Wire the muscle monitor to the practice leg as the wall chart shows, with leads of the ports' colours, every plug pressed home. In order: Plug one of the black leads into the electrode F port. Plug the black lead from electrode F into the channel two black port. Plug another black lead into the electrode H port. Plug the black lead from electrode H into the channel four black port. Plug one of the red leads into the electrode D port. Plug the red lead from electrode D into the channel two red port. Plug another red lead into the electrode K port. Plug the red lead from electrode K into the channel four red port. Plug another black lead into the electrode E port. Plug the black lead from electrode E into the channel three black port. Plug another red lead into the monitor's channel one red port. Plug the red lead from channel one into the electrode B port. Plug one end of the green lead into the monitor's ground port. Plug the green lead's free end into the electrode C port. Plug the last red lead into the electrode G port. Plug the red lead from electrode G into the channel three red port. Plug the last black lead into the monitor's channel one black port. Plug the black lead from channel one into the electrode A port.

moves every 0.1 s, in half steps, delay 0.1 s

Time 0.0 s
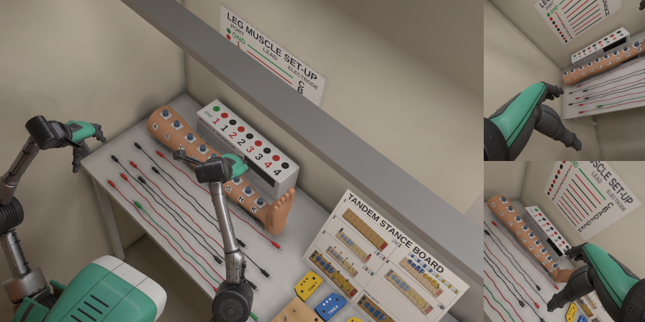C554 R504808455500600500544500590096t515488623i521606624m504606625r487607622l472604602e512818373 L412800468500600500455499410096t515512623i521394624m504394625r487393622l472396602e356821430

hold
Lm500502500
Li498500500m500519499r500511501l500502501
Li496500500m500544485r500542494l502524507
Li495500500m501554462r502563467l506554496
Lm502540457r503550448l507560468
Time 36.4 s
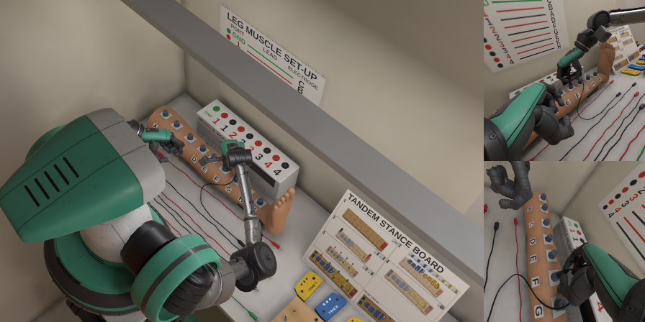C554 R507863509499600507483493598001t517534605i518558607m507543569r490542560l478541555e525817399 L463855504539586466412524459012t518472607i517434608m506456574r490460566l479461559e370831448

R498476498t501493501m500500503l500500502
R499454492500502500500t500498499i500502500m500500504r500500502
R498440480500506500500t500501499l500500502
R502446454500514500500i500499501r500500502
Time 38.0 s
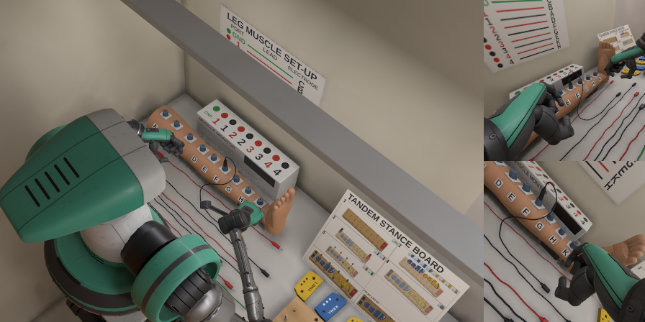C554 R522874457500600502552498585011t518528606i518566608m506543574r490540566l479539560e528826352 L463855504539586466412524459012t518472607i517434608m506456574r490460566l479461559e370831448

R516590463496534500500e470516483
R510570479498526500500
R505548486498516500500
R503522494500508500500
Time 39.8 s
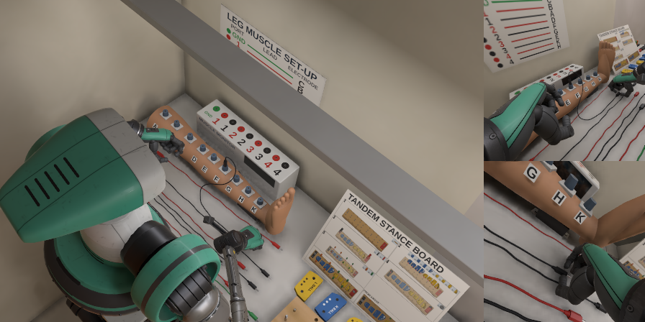C554 R525900452500600500570500571006t518532606i518562608m507543574r490540566l479539560e518832351 L463855504539586466412524459012t518472607i517434608m506456574r490460566l479461559e370831448

Ri501495500
Ri500499500
Rt500501499i500497499m500500499
Rt500504498i500495498m500500497r500501498l500500498
R500498500i501495498r500500497
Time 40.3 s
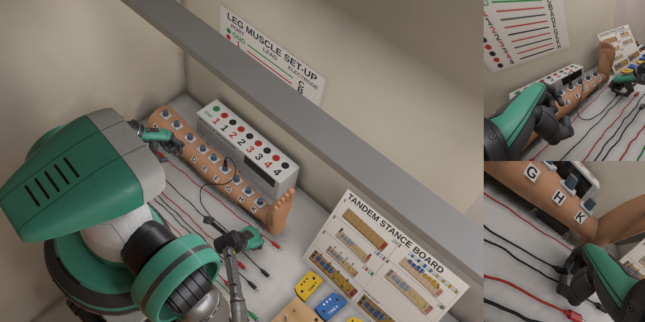C554 R525900452500600500570500571002t518533606i518557608m507543574r490540566l479539560e518832351 L463855504539586466412524459012t518472607i517434608m506456574r490460566l479461559e370831448

R500494500m500500497l500500497 L502500498
R500486500m500500497r500500497 L507500491498500498500
R500480500500500502500t501504499i501495498m500500497l500500498 L513500485496500496500
R500484500t501505498m500500497r500500497l501501498 L511498489
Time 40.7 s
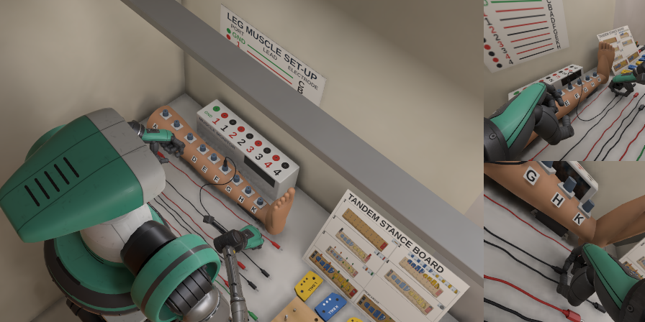C554 R525898452500600500570500571001t517534606i519556608m507543570r490540562l479539556e518832351 L464855503540585466412525459012t518472607i517434608m506456574r490460566l479461559e370832448

Rt501506498i501494497m500500497r500501497l501501498
Rt501507497i501493496m500500497l500501498
L500500500
R500496500502500500500t500507497m500501498r499501498l500500498 L505500494
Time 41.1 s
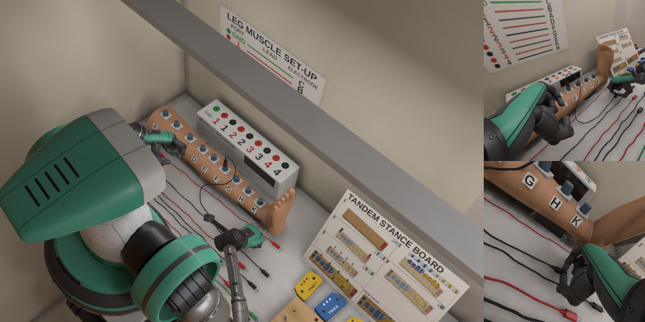C554 R525897452499600500570500571000t518534606i519556608m507544566r491541559l479540554e519832351 L465854502541584465413525458012t518472607i517434608m506456574r490460566l479461559e371832447

R496476500506500505500 L523500474495502493500
R494454499511500511500 L543502452489504487500
R488436501518500520500m500501498r500501498l500501499e521482470 L558502437486506481500e531518467
R482428502524500524500e522478464 L565502430484506480500e536518463
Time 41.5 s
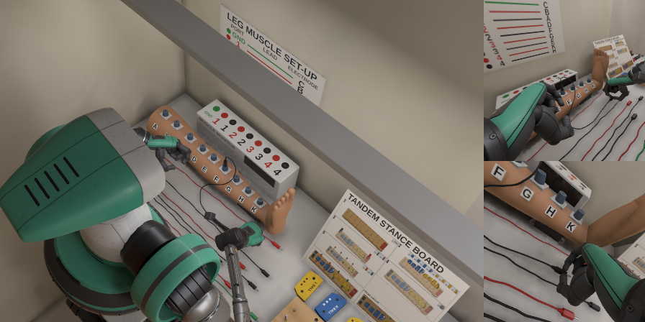C554 R523890453494600506570500571001t518535606i519556608m507545564r490542557l479540552e520831348 L471855495545580460413528459012t518472607i517434608m506456574r490460566l479461559e372833445

R473424505526500527500e515480465 L567504428482506480500
R465426507526500527500e507484469 L567506428482506478500e522510476
R459430510526500527500e503490474 L567512428482506478500e516506483
R454438514524500524500e498494478 L565514430484504480500e511504493
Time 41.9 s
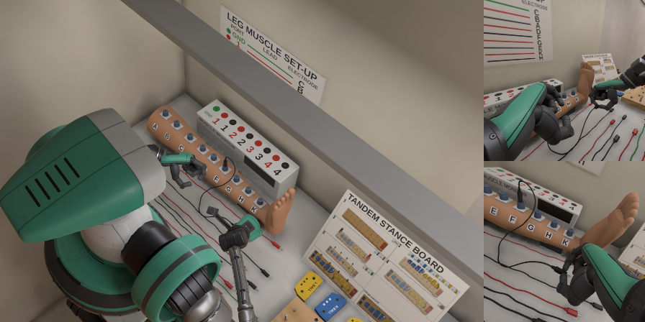C554 R517875454477594523571500571001t518535606i519556608m507545563r490543556l478541551e523827341 L485855480554567449416536459012t518472607i517434608m506456574r490460566l479461559e379836439

R450448515524500524500 L563518434484504480500e515504495
R452460517522500522500 L556518441486504483500e516506500
R462478514516500518500 L542516458489502487500e514504503
R475492512511500511500 L525512474493502491500e508504505
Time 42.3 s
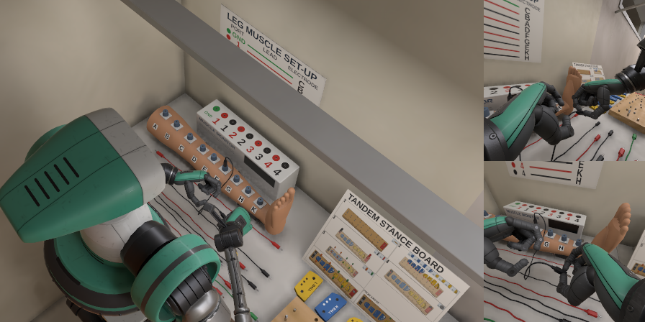C554 R507865458462585538571500571001t518535606i519556608m507545563r490543556l478541551e521827338 L498858467560554440420542457012t518472607i517434608m506456574r490460566l479461559e382837438

R487498505 L511506489e502500502
R496500502502500502500
L500500500
R500500500
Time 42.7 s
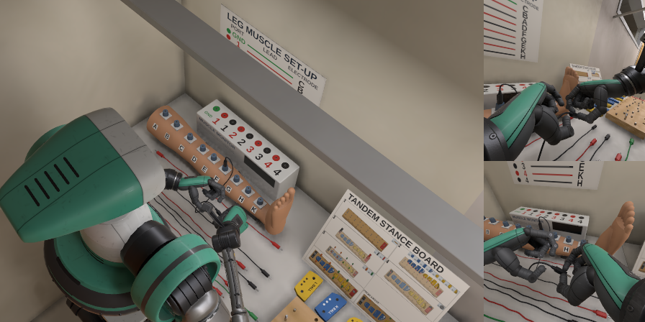C554 R504865459459582540571500571001t518535606i519556608m507545563r490543556l478541551e520827337 L500859464561551439421543457012t518472607i517434608m506456574r490460566l479461559e383838439

hold
Rt500508496i501492495 L500500498
Rt500509496i501491495 L503502492498496500500e494498495
L506506484498492500500e488498495
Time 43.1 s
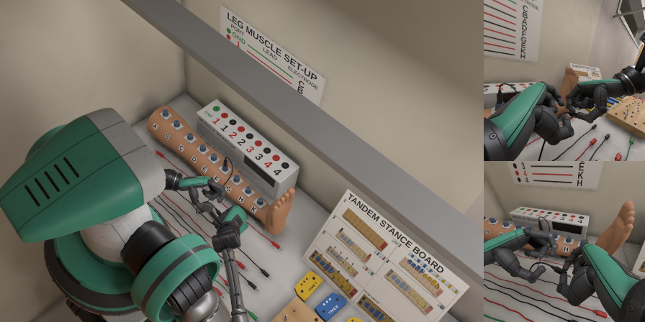C554 R504865459459582540571500571001t517535606i519556608m507545563r490543556l478541551e520827337 L500860464561551439421543456012t518472607i517434608m506456574r490460566l479461559e383838439

Rt501509495 L512510479e490498499
L516514477498496500500t500497500i500503500e500500498
L518512482t500495500i501505500
L513512487i501505500
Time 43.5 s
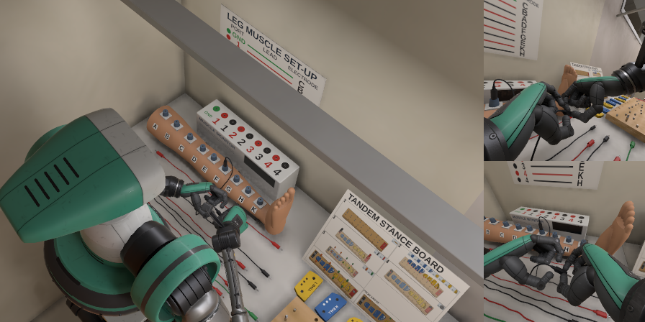C554 R504865459459582541571500571001t517535606i518556609m507545563r490543556l478541551e520828337 L502862460563550441423542453010t518471607i518436608m506456574r490460566l479461559e382837438

L509506493i501505500m500500501
Lt500498500i500505500
Li500505500
Rt501507497i502493496 Li501505500
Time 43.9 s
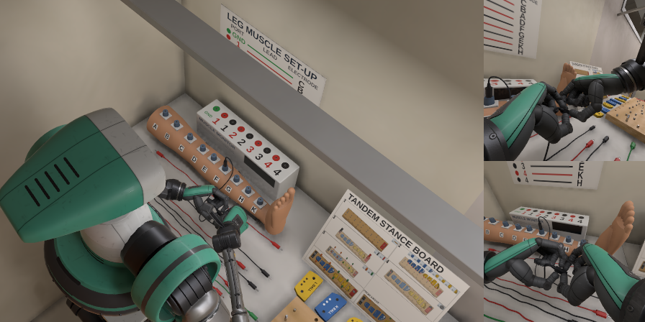C554 R504865459459582540571500571001t517535606i518556609m507545563r490543556l478541551e520827337 L504863459563550441423542452003t518467607i518442608m507456574r490460566l479461559e383838437

R500498502t500502499i500497499 L500498498t500500499i500502499
R500496502t500499500i500501500 L500498498t500495497i501505497m500500499r500500499l500500499
Rt500498500 Lt500491496i501508495m500500497r500500497l500500497
R500496500t500498500i500502500 Lt501491496i502509495l501500497
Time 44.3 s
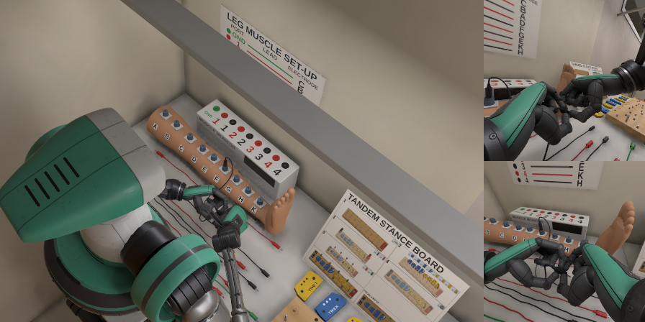C554 R504864459459582540571500571002t517534606i518556609m507545563r490543556l478541551e520827337 L504862459563550441423542453001t518466606i519444608m507456573r490460565l479461559e383838437

R507488495t500497501i499503500 Lm500500497r500500497
R513476487t500494501i499508499m500499502r500499501l500499501 Lm500500497r500500497l501499498
R516470483t500495500i499510499m500499505r500497503l500499504 Lm500500497l500500498
R516472483t500498499i499506499m500500506r500498506l500499503 Lt501491496i501509495m500500497r500500497l500500498
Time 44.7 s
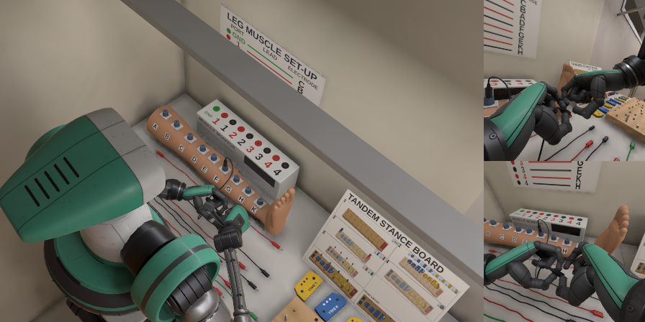C554 R506861458460582541571500571010t517529607i518562608m507545564r490542557l478541552e521826336 L504863459563550441423542453001t518466606i519444608m507456569r490460561l479460555e383838437

R509482491i500502500m500500506l501499506 Lm500500497r500499497l500500498
Ri500499500m500500506r500500503l501499504
R500498500m500499505r500500502l501499504 Lt500494497i501507497m500500497r500499498l500499498
Rr500500502 Lt500496498i501505498r500499498
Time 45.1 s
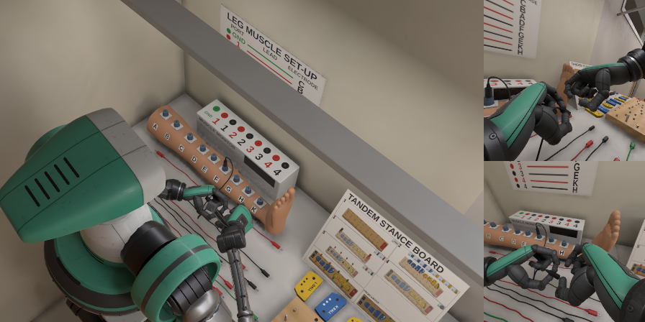C554 R507858456459582541571500571012t517528606i517566608m507544572r490540562l479539558e523824334 L504863459563550441423542453001t518466606i518444608m507456566r490459558l479460553e383838437

R500500500r500500502 L500498502t500495498i501506497m500499499l500499499
R496508496r500500502 L503494506502496504500t501491496i502509495r500498499
R491516491r500500502 L506488517501492508500t501489495i502511494m500499500
R484532482 L511480535503486512500m500500499l500499499
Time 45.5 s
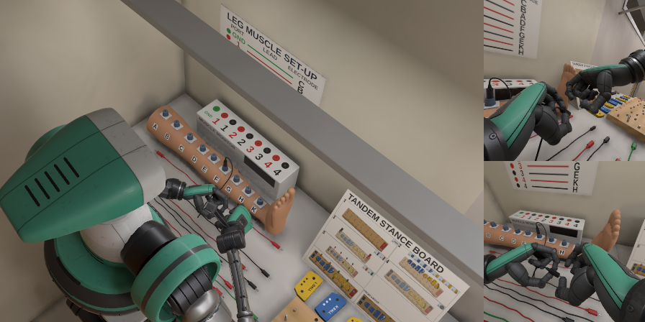C554 R507859456459582540571500571011t517528606i517566608m507544574r490540565l479539560e523824334 L504862460563551442423541451001t517466606i519444608m507455564r490458557l478459552e383838438

R474546475 L515474552504480518500
R471554471 L518472564504474522500m500500499
R473552471 L519474568504472524500t502488494i503512493r499500499e529510507
R480542478 L519476570503472526500t502486492i503514491e535510515
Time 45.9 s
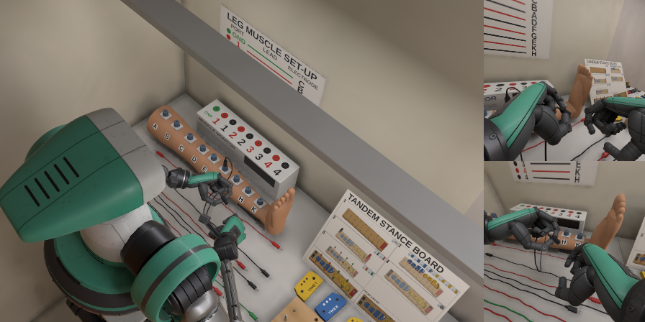C554 R502868451459582540571500571011t517528606i517566608m507544574r490540566l479539560e518824330 L507858471564561452426532441001t517466607i518444609m507455563r490457556l478458551e384838441

R485526485 L519478572505472527500t502483491i503516490e537510528
R493512493 L517480574505472527500t502481489i504517488e539508536
L517482576503472526500t503479487i504519486e542506542
L519482576503470526500t503478486i504521484e548502545
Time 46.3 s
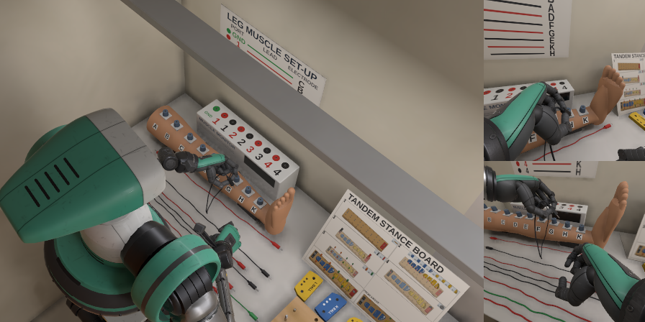C554 R500873448459582541571500571011t517528606i517566608m507544574r490540566l479539560e515825327 L511854486559573466433521429001t517466607i519444609m507455563r489457556l478458551e391840446

L519484574505472527500e551498549
L519486572505472527500e555496554
L519488574505472527500e561492550
L519488574505472527500e561486558
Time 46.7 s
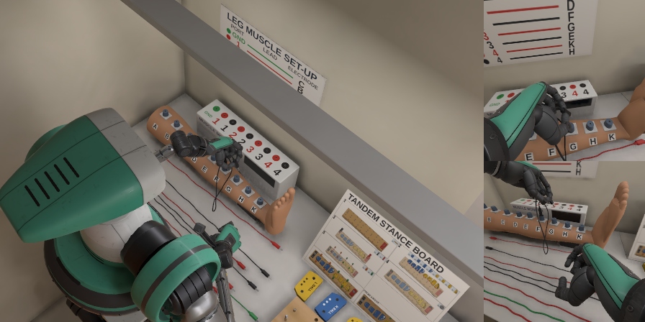C554 R500873448459582541571500571011t517528606i517566608m507544574r490540566l479539560e515825327 L515852502550584479445512417001t517466607i519444609m507455563r489457556l478458551e401840457

L521488574505472527500e560478560
L519490576505472527500
L521492574504474524500e567470553
L521496572504474524500e563462558
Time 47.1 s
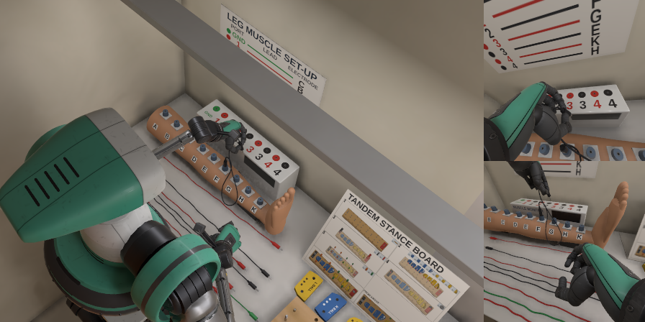C554 R500873448460582541571500571011t517528606i517566608m507544574r490540566l479539560e515825327 L518850518536593490461506408001t517466607i519444609m507455563r489457556l478458551e414836468

L521500574505472527500e560452564
L521506572505472527500e563448556
L521514568506474525500e562444548
L519524556504478520500e553450537
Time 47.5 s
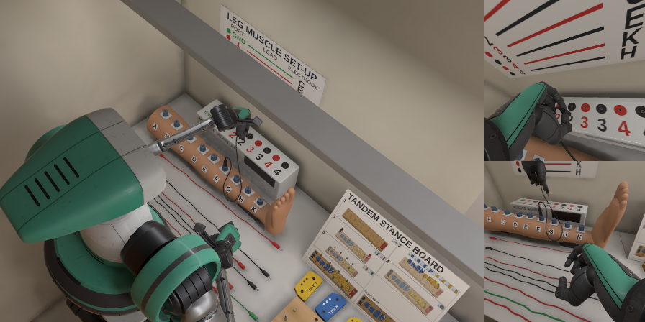C554 R500873448460582541571500571011t517528606i517566608m507544574r490540566l479539560e515825327 L522851533520598498478503402001t517466607i519444609m507455563r489457556l478458551e427827480

L512528541504482517500e542462520
L506526523501490510500
L503516508502496504500
Lt503479487i504520485r500499500
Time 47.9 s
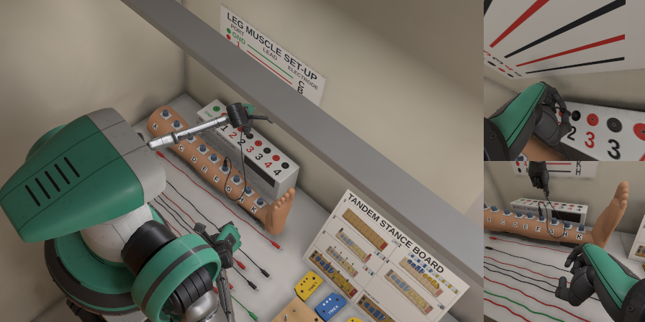C554 R500873448459582540571500571011t517528606i517566608m507544574r490540566l479539560e515825327 L524857541509600502488503401001t517466607i519444609m507455563r489457556l478458551e436819485

Lt502483490i503516489m500499499r500499499
Lt502488494i502512493l500499499
Li502511493m500500499
Li502512493
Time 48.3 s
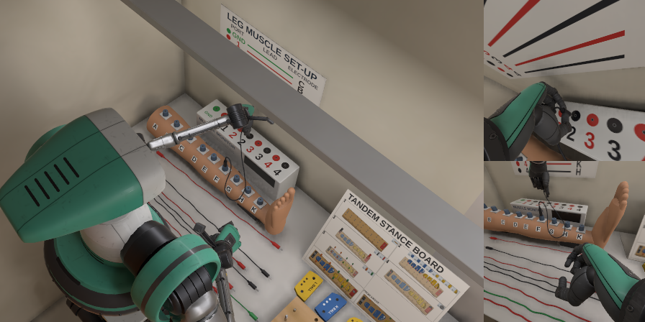C554 R500873448459582540571500571011t517528606i517566608m507544574r490540566l479539560e515825327 L524857541509600502488504401002t517466607i519444609m507454562r490457555l478457550e437819484

L504506498502500500500i502512492l501501501
L510514497504500500500t501487493i502513492m500500501r500500501
L510516497504500500500
L504512500
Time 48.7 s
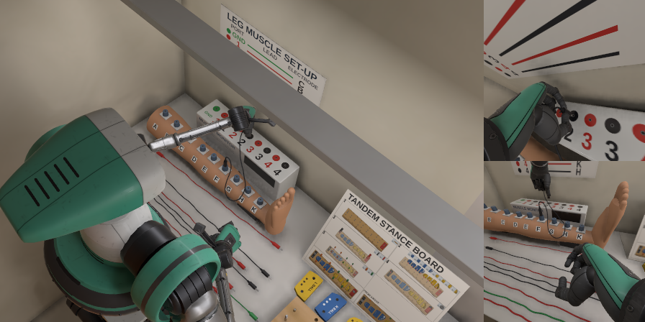C554 R500873448460582540571500571011t517528606i517566608m507544574r490540566l479539560e515825327 L526859540509599504488505401001t517466607i520444609m507455562r490457556l478458551e437819484

L500510502
L498508502
L498506502
L498506504
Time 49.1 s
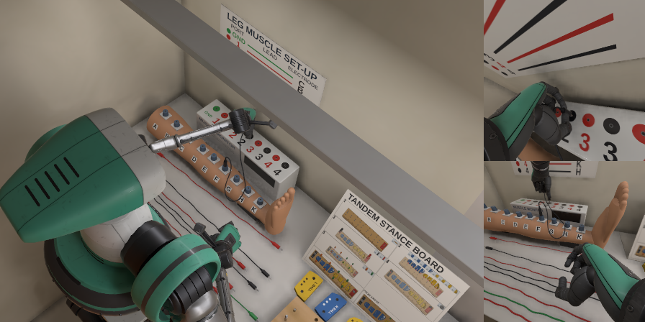C554 R500873448459582540571500571011t517528606i517566608m507544574r490540566l479539560e515825327 L526861541509599505488506401001t517466607i520444609m507455563r490457556l478458551e438819483

L498506502
L500510500
L500514500t502484492i502515490
L500518500t503482490i502517488
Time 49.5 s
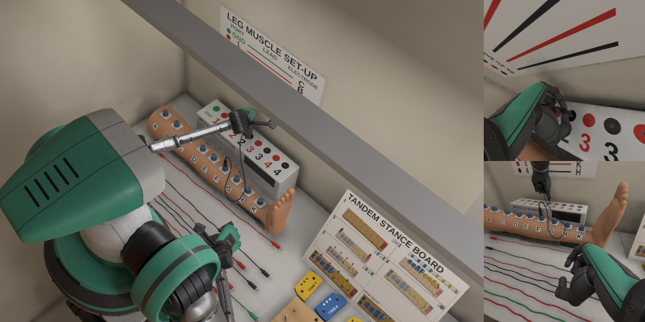C554 R500873448460582541571500571011t517528606i517566608m507544574r490540566l479539560e515825327 L526861541510599505488506401001t517465606i520444609m507455563r490457556l478458551e438819483

Lt503480488i503520486
L498518500t504478487i505522484
Lt504476485i505523482
Lt504475484i505524481
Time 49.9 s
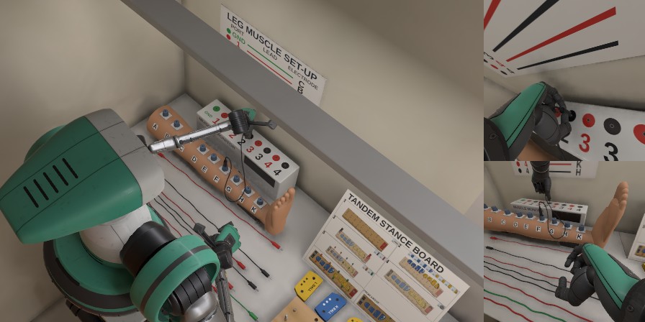C554 R499873448460582541571500571011t517528606i517566608m507544574r490540566l479539560e515825327 L526862541510599505488506401001t516465606i519444609m507455563r490457556l478458551e438819483

hold
L500514500
L500510500
L500500500
L500488500
L500482500i505523481
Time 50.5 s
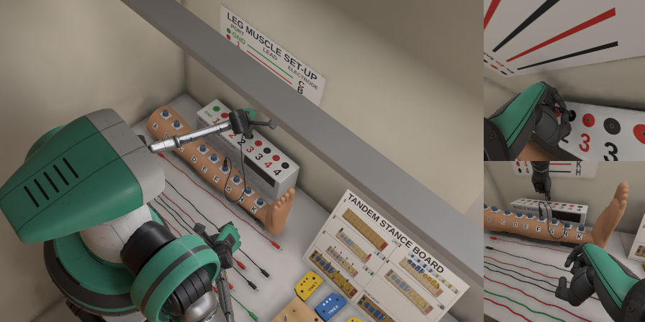C554 R500873448460582541571500571011t517528606i517566608m507544574r490540566l479539560e515825327 L526861541509599505488506401001t516465606i519444609m507455563r490457556l478458551e438819483

L500478500t504479487i505520485m500500499r500500499l500500499
Lt503484491i503517489m500500498r500499498l500499499
Lt503487493i503514491
Lm499500500r500500499
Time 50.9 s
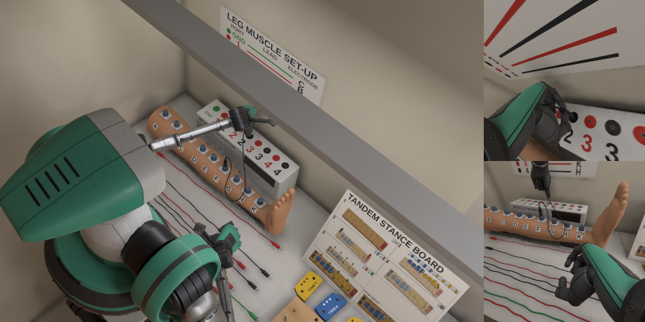C554 R500873448459582541571500571011t517528606i517566608m507544574r490540566l479539560e515825327 L526858541509599505488506401001t516465607i518444609m507455562r490457555l478458550e438819484

L500500500t502487493m500500501r500501501l501501501
hold
hold
hold
